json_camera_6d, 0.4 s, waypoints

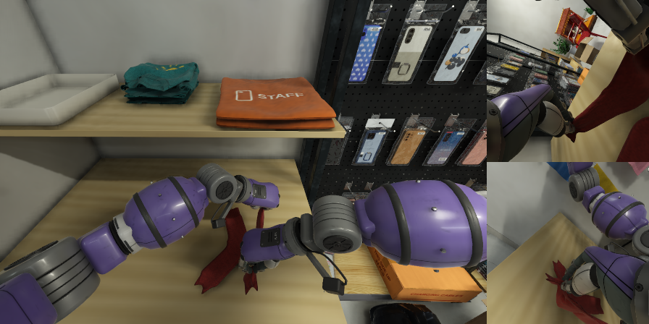R 27 233 467, -7 71 70, -99 -14 5, 0, tips 18 46 124, 21 60 125, 5 45 125, -13 48 122. L 60 127 617, 7 37 93, -100 2 7, 0, tips 14 -39 125, 22 -51 126, 2 -46 125, -13 -47 122. Base. Head 0 36. Camera 1365, 0 -81 -59
{"right": {"position": [0.027, 0.233, 0.467], "rotation": [-0.135, 0.686, -0.715, -0.988, -0.143, 0.049], "gripper": 0.000, "thumb": [0.018, 0.046, 0.124], "index": [0.021, 0.060, 0.125], "middle": [0.005, 0.045, 0.125], "ring": [-0.013, 0.048, 0.122]}, "left": {"position": [0.060, 0.127, 0.617], "rotation": [-0.002, 0.930, -0.367, -0.997, 0.024, 0.066], "gripper": 0.000, "thumb": [0.014, -0.039, 0.125], "index": [0.022, -0.051, 0.126], "middle": [0.002, -0.046, 0.125], "ring": [-0.013, -0.047, 0.122]}, "base": [0.000, 0.000, 0.000], "head": [0.000, 0.627]}

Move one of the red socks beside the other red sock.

{"right": {"position": [-0.040, 0.242, 0.513], "rotation": [-0.313, 0.661, -0.683, -0.946, -0.280, 0.162], "gripper": 0.000, "thumb": [0.019, 0.074, 0.109], "index": [0.020, 0.044, 0.119], "middle": [0.005, 0.038, 0.120], "ring": [-0.012, 0.048, 0.122]}, "left": {"position": [0.000, 0.135, 0.665], "rotation": [0.065, 0.866, -0.496, -0.995, 0.091, 0.028], "gripper": 0.000, "thumb": [0.019, -0.073, 0.108], "index": [0.019, -0.029, 0.116], "middle": [0.005, -0.037, 0.120], "ring": [-0.013, -0.047, 0.122]}, "base": [0.000, 0.000, 0.000], "head": [0.001, 0.627]}
